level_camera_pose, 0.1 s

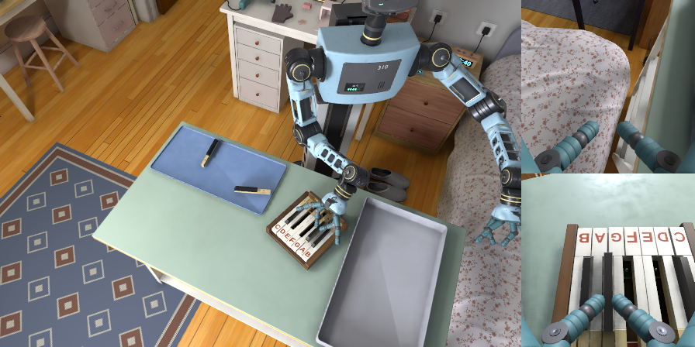R 199 1170 554, -51 70 -50, -70 0 72, 112, tips 19 -88 118, 19 88 118, -19 10 132, -19 -10 132. L 785 1129 472, -8 69 -71, -99 -1 11, 112, tips 19 88 119, 19 -88 119, -19 -17 132, -19 17 131. Base. Camera 1254, 0 83 55, 100 0 0
R550793388449570450430500572112t500500500i500500500m500500500r500500500 L696782368492569429401499511112t500500500i500500500m500500500r500500500 B500500500

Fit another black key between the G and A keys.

R550793389450571450430501572112m500482492r500518492 L696782368492569429401500511112t500501500
